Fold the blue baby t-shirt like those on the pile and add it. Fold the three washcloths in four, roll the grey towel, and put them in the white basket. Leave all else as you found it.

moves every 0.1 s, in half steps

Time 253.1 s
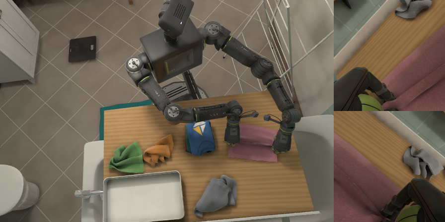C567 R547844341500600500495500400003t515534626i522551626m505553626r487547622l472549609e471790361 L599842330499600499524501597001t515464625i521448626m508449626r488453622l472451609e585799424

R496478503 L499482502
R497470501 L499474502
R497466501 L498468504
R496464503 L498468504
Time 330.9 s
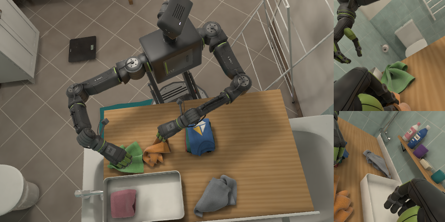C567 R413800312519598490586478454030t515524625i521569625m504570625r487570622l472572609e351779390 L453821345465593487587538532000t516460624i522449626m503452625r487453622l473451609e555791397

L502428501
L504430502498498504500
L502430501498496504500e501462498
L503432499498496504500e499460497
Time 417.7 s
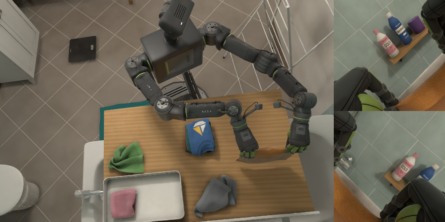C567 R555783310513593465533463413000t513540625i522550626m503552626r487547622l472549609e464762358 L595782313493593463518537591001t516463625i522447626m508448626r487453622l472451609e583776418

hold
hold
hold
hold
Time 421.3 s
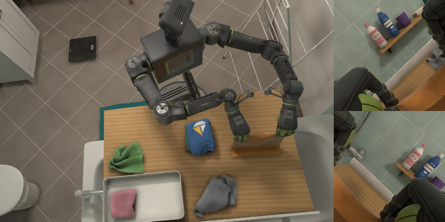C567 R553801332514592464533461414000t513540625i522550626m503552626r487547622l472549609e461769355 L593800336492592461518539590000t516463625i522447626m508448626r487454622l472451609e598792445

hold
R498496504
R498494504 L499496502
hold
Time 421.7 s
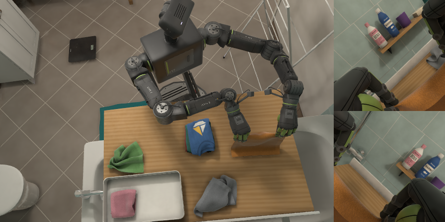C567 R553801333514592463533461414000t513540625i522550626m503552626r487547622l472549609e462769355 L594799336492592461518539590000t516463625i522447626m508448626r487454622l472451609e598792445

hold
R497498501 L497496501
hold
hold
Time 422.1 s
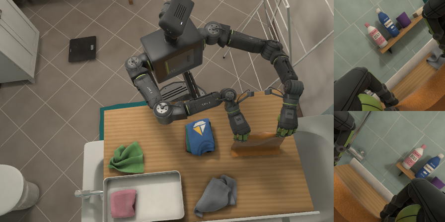C567 R553801332514592463533461414000t513540625i522550626m503552626r487547622l472549609e462769355 L594799336492592461518539590000t516463625i522447626m508448626r487454622l472451609e598792445

hold
hold
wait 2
R497514519 L496514520
R494530536502500501500 L493530537503500499500
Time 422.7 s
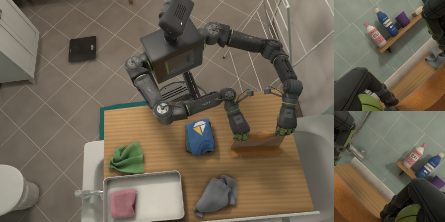C567 R552803335513592464533461414000t513540625i522550626m503552626r487547622l472549609e462769355 L593802339493592462518539590000t516463625i522447626m508448626r487454622l472451609e598792447

R494536545e512514504 L494536545
R495534543e509510505 L495532543
R494536540503500499500 L494534540e508506545
R493536539 L493534539503500499500
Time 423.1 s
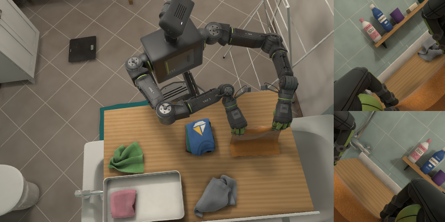C567 R552811344513593465533463413000t513540625i522550626m503552626r487547622l472549609e464772356 L593810348493593463518538591000t516463625i522447626m508448626r487453622l472451609e600795458

R493534537502500501500 L493534537
R495536534 L494536536
R496534532502500501500 L495534534
R495534534 L495532531502502501500
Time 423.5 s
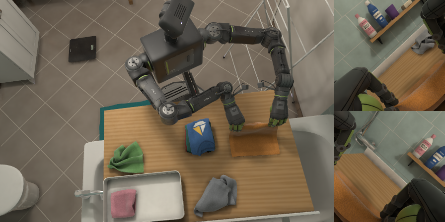C567 R551819351513593466533464413000t513540625i522550626m503552626r487547622l472549609e466777357 L592817354493593464518537591000t516463625i522447626m508448626r487453622l472451609e601795467

R495534531502500501500e512532507 L495534531
R495534531e510546507 L495534531503500499500
R495534531 L495534531
R495534531 L495532531
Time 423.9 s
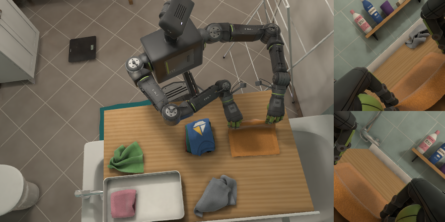C567 R551828359512593467533464413000t513540625i522550626m503552626r487547622l472549609e468785359 L591826362493593465518536592000t516463625i522447626m508448626r487453622l472451609e601796474

R495534531502500501500e509538512 L495532531
R495532531e510548515 L495530531502500501500
R496530529503500499500 L495530531503500499500
R496532529 L493534530
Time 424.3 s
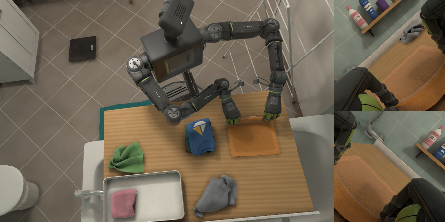C567 R550835365512594468533466412000t513540625i522550626m503552626r487547622l472549609e470793361 L591834369493594466519534592000t516463625i522447626m508448626r487453622l472451609e600794481

R496530529502500501500e509532514 L495528531
R496528529e508544518 L496528529503500499500
R497516519 L495516518
R497504505
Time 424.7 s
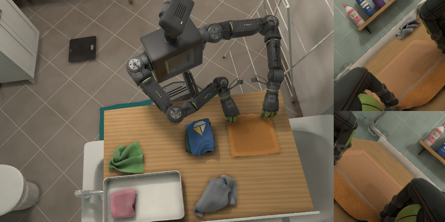C567 R550840370512594469534467412000t513540625i522550626m503552626r487547622l472549609e471800364 L590839374494594467519533592000t516463625i522447626m508448626r487453622l472451609e600793485

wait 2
R497498501
hold
R497498501 L498498499
L496498498
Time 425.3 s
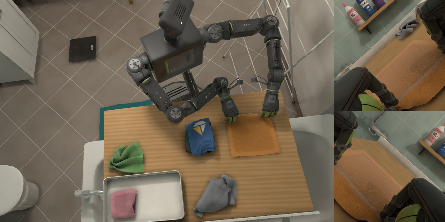C567 R550840370512594469534467412000t513540625i522550626m503552626r487547622l472549609e471800364 L591839373494594467519533592000t516463625i522447626m508448626r487453622l472451609e600793485

R498500499
hold
L497498501
hold
Rt507535482i497481491m502491495r500503501l499503500 Lt503463481i497522490m497510494r500496500l499497501
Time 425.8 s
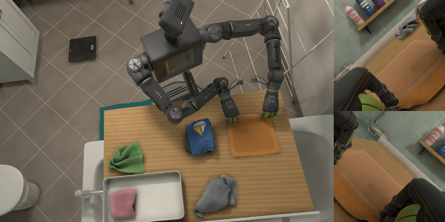C567 R550841370512594469534467412000t513540625i522550626m503552626r487547622l472549609e471800364 L590839373494594467519533592001t516463625i522447626m508448626r487453622l472451609e600793485

Rt504511495i499501499m501507499r499511501l497513502 Lt500487494i499502498m496496498r499485502l497487502
Rt502483500i500524501m501521500r499529502l498526502 Lt499514499i500478501m497477500r499469502l498474502
Rt501470500i500530500m500524500r500530501l500528500 Lt499526500i499473500m498472500r500472500l501469499
Rt501466500i499524499m500519500r501519499 Lt499530500i499476499m498476500r501484499l502479498
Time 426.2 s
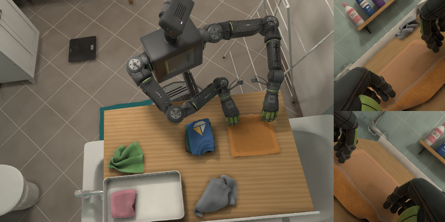C567 R550841370512594469534467412037t515521625i522574626m504573626r487576624l470577611e471800364 L590839373494594467519533592039t515479625i521425627m505424626r486424623l471422611e600793485

Rt500482499i499514498m500513499r501508498l502509498 Lt500517500i499487498m499488499r501491498l502490498
Rt500495499i499505499r501505498l502506499 Lt500505500l501496499
Rr500504499l502504499
Rm500501500 Lt500499500
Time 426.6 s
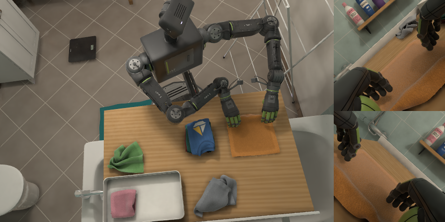C567 R550841370512594469534467412057t515511624i521582625m504582625r488582622l472584610e471800364 L590839373494594467519533592057t515490625i521417625m504417625r487418622l472415609e600793485

Lr500499500
Li500501500
hold
R496496503
R496496503504500502500 L496496503503500499500
R498494504506500501500 L495494504505500498500
R498494504504500500500 L496492503505500498500
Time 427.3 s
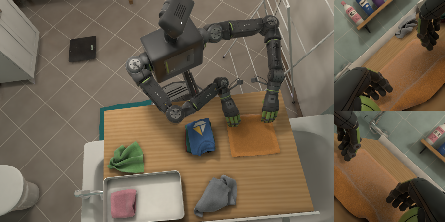C567 R550840370511595470534468411056t515511624i521582625m504582625r487583621l473585609e471800364 L590839374494595469519532593056t515489625i521418625m504417625r487417622l472415609e600793485

R497494505504500502500 L496494503505500498500
R497494505505500503500 L498494504
L498494504503500499500
hold
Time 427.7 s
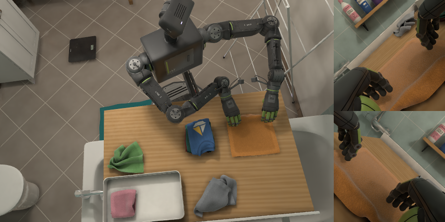C567 R550840371510596474534472410056t515511624i521582625m504582625r487583621l473585609e471800364 L590838374495596472519528594056t515489625i521418625m504417625r487417622l472415609e600793484

hold
hold
R496484498504500500500 L498484499505498498500
R496468495508502502500 L499470497510498499500
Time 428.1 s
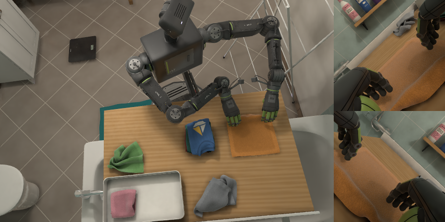C567 R550839371509596475534473410056t515511624i521582625m504582625r487583621l473585609e471800364 L591837374495596474518526595056t515489625i521418625m504417625r487417622l472415609e600793484

R495464493510504503500e500468491 L499464493510498499500
R494472490512504504500e499456488 L501470489511498497500
R493478480512504504500e497462489 L504478480511496497500
R491484470512506504500e492468489 L506484472511494497500
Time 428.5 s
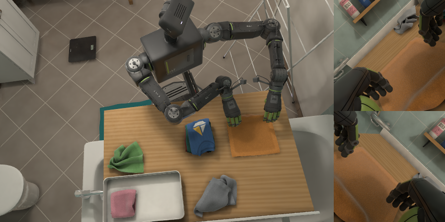C567 R549833368506598483532482407056t515511624i521582625m504582625r487583621l473585609e470792361 L592831372497598482517518597056t515489625i521418625m504417625r487417622l472415609e601793478

R490490463512506504500e487472486 L508492464513494498500
R490496460510506503500e487474486 L509496462513496498500
R490500460510506503500e488480489 L509500462513496498500
R491500461512508502500e489488492 L510500465511494497500
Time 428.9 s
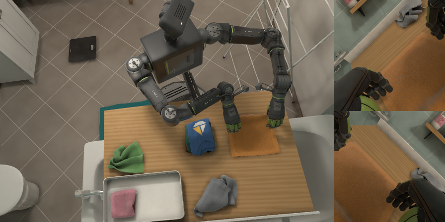C567 R547832360502600491528491404056t515511624i521582625m504582625r487583621l473585609e467787358 L594831364499600492513509599056t515489625i521418625m504417625r487417622l472415609e601796465

R491506466511506501500e492498493 L507506465508494498500
R492514468508504502500 L505514469507496499500
R494518469506504501500 L505518473507496499500
R495518475506504501500 L506518476506496497500
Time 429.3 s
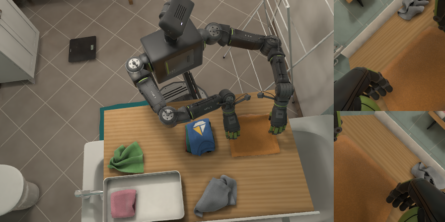C567 R546835352501600498524498403056t515511624i521582625m504582625r487583621l473585609e465788356 L596834357499600498510502600056t515489625i521418625m504417625r487417622l472415609e599798456

R494512486 L501512485
hold
L498496504500500500500
R498498504500500500500
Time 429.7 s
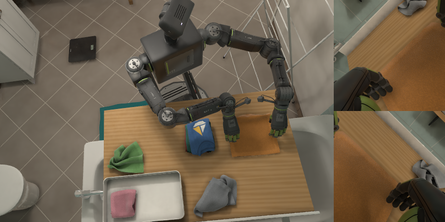C567 R545837351500600500523500403056t515511624i521582625m504582625r487583621l473585609e464789356 L597836355500600500509500600056t515489625i521418625m504417625r487417622l472415609e599799453

L497498501
hold
hold
R496506498 L497506501
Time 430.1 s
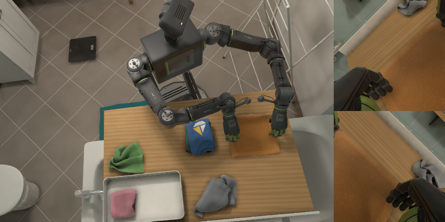C567 R546837351500600500523500403056t515511624i521582625m504582625r487583621l473585609e464789356 L597836355500600500509500600056t515489625i521418625m504417625r487417622l472415609e599799453

R496514498 L498514499
R496518498 L498518499e498500499
R498518499 L498516499
R496518498 L498516499
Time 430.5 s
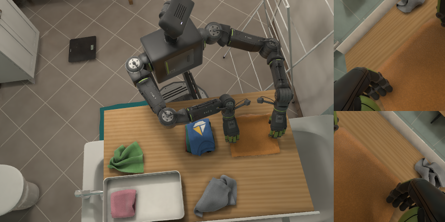C567 R545841350500600500523500403056t515511624i521582625m504582625r487583621l473585609e464790356 L597840354500600500509500600056t515489625i521418625m504417625r487417622l472415609e598799453

R496516500 L497518501
R497508501 L497508501
hold
hold
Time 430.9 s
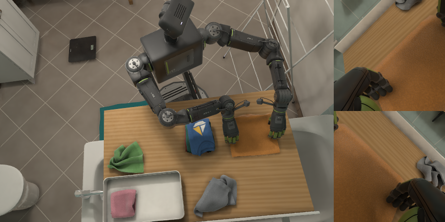C567 R545844350500600500523500403056t515511624i521582625m504582625r487583621l473585609e464792357 L597842354500600500509500600056t515489625i521418625m504417625r487417622l472415609e598800453

Li501499500
Rt500500501
R497500501 L497500501m500501501
R497502501 L497502501
Lt500499500
R497502501t501500500 L497502501
hold
Ri501500501
Rt500504500i501495501m500495501r500495500l500495500 Lt500495500i500505500m500506500r500505500l500505500
Ri500495500m500495500
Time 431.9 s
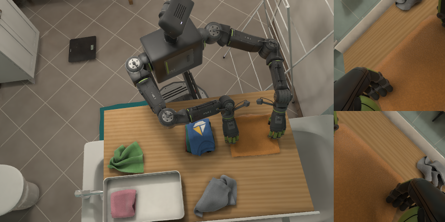C567 R545844350500600500523500403055t515512625i521582626m504582625r487582621l473583609e464792357 L597842354500600499509501600055t515489624i521419625m504419626r487418622l472416609e598800453

Ri500495500m500495500r500495500l500495500 Li500505500r500505500l500505500
Rt500504500i500494500m500495500r500495500l500495500 L499502502t500496500i500505500m500506500r500505500l500505500
Rt500504500m500495500r500495500l500495500 Lt500496500i500505500m500506500r500505500l500505500
Rt500505500i500494500m500495500r500495500l500495500 Lt500496500i500505500m500506500r500505500l500505500
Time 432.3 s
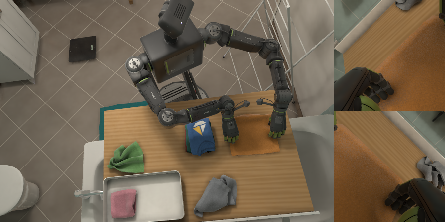C567 R545844350500600500523500403046t515515625i521575626m504575625r487575622l473576609e464792357 L597842354500600499509501600044t515484625i521425625m504426626r487425622l472424609e598800453

Rt500505500i500493500m500495500r500495500l500495500 Lt500495500i500505500m500506500r500506500l500505500
Rt500505500i500493500m500495500r500495500l500495500 Lt500495500i500505500m500506500r500506500l500505500
Rt500506500i500493500m500495500r500495500l500495500 Lt500495500i500505500m500506500r500506500l500505500
Rt500506499i500492499m500495500r500495500l500495500 Lt500495500i500505500m500506500r500506500l500505500
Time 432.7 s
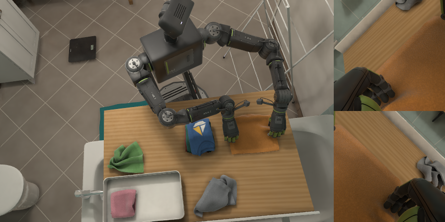C567 R545844350500600500523500403035t515519625i521569626m504569625r487569622l472570609e464792357 L597842354500600500509500600033t515480625i521431625m504432626r487432622l472430609e598800453

Rt500506499i500492499m500495500r500495500l500495500 Lt500494500i500505500m500506500r500506500l500505500
Rt500506499i500493499m500495500r500495500l500495500 Lt500494500i500505500m500506500r500506500l501505500
Rt500504500i500494500m500495500r500495500l500495500 Lt500493500i500505500m500506500r500506500l501505500
Rt500504500i500495500m500495500r500495500l500495500 Lt500493499i500505500m500506499r500506500l500505500
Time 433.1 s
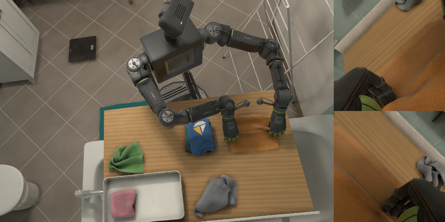C567 R545844350500600500523500403022t515525624i521561626m504563625r487562622l472564609e464792357 L597842354500600500509500600021t515475625i521437625m504439626r487440622l473436609e598800453

Rt500504500i500494500m500496500r500495500l500495500 Lt500493499i500505500m500506499r500506500l500505500
Rt500505500i500494499m500495500r500495500l500495500 Lt500494500i500505500m500506500r500506500l500505500
Rt500505500i500494499m500496500r500495500l500495500 Lt500495500i500505500m500505500r500506500l500505500
Rt500505500i500494499m500496500r500495500l500495500 Lt500495500i500505500m500505500r500506499l500505500
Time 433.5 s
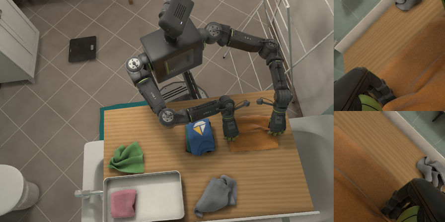C567 R545844350500600500523500403013t515529624i522556625m504557625r487556622l472557609e464792357 L597842354500600500509500600009t515468625i521444625m504445626r487447622l472442609e598800453

Rt500505500m500495500r500495500l500495500 Lt500494500i500505500m500506500r500506499l500505500
Rt500506500i499494500r500495500l500495500 Lt500493500i500506500m500506500l500505500
Rt500507500i499494499m500495500r500495500l501495500 Lt500497499i500506499l500505500
Rt500502500i499493499m500495500r500495500 Lt500494498m500503498l500504500
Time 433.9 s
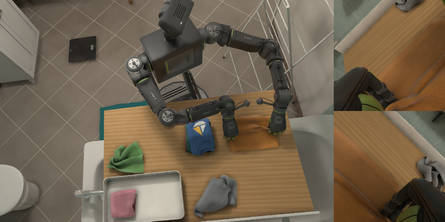C567 R545844350500600500523500403007t514531625i521553626m504553626r487550622l472551609e464792357 L597842354500600499509501600005t515468626i522447626m504448627r487453621l472449609e598800453

Ri500498499m500494500 Lt502478493i499510496m500507496
Rt501507499i500496499m500499499l500499500 Lt504464485i498517492m501510494
Rt502523493i499490496m500496497 Lt506455477i497522489m501514493
Rt504536485i498483492m501492495
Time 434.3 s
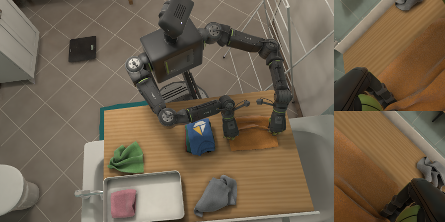C567 R545843350500600500523500403004t514532625i522552626m504551626r487547622l473549609e464792357 L597842354500600499509500600002t514466625i520449626m505449626r487453621l472451609e598800453

Rt506543478i497476488m501489494
hold
R496504500
hold
Rt506541479m501488494
hold
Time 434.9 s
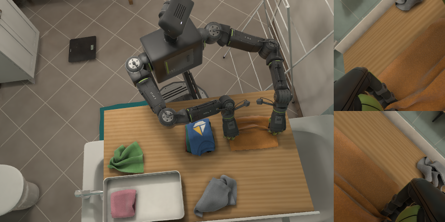C567 R546844350500600500523500403002t514535625i521552626m502551625r487546622l472549609e464792357 L597842354500600499509501600002t515465625i521449626m505448626r487453621l472451609e598800453

Ri497475488
Rt506542478
hold
Rm504488494
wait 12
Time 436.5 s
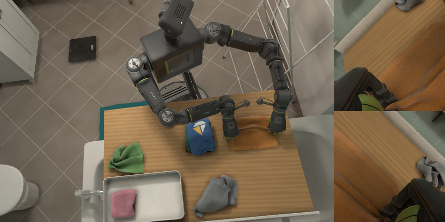C567 R546844350500600500523500403001t514534625i522551626m502550626r487546622l472549609e464792357 L597842354500600499509501600002t515465625i521449626m505448626r487453621l472451609e598800453

R496482498497500501500 L500482500497500501500
R496460495494500499500 L501460498496500500500
R496446495492500498500 L499444497493500501500
R495444497494500499500 L497442496493500501500
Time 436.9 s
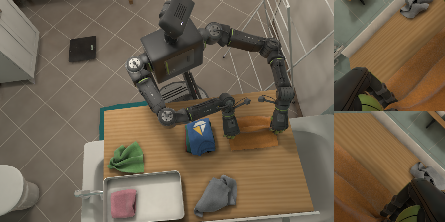C567 R545837349501600496523496403001t514535625i522551626m502550626r487546622l472549609e464789356 L597835353499600496509504600002t515465625i521449626m505448627r487453621l472451609e599799453

R496446495494500499500 L498446495494500499500
R498450492494500499500e503468499 L499448493493500501500
R499452488492500498500 L499452488493500501500
R499456486492500498500 L501456485493500501500
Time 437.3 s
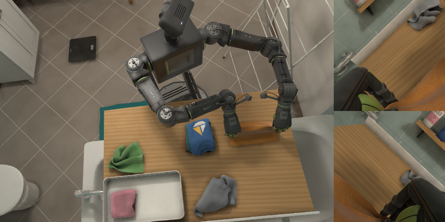C567 R546825346502600490523490403001t514535625i522551626m502550626r487546622l472549609e464782356 L598823351499600490509510599002t515465625i521448626m505448627r487453621l472451609e599796452

R498460483492500498500 L499460481493500501500
R497460480492500498500 L499460481491500500500
R497460480492500498500 L500460479491498500500
R498462478492500498500 L500460479493498501500
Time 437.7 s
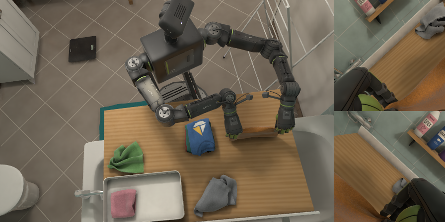C567 R546818342503599485523485404001t514535625i522551626m502550626r487546622l472549609e463778355 L598816346498599485509515598002t515465625i521448626m505448627r487453621l472451609e599794449

R499466477494500499500 L501464478493500501500
R499470477494500499500 L500470475491500500500
R499476472492500498500 L500476470491500500500
R497482467492500498500 L499484468494500499500
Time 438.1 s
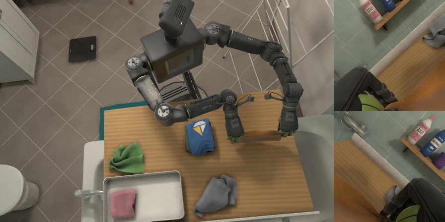C567 R547811335505598479523479405001t514535625i522551626m502550626r487546622l472549609e462775355 L599809339498598478509522597002t515465625i521448626m505448627r487453621l472451609e597793444

R499490463495500497500e498490499 L500490466496500500500
R500494462495500497500 L500492462494500499500
R499494461494500499500 L501494460493500501500
R499494463494500499500 L501494464493500501500
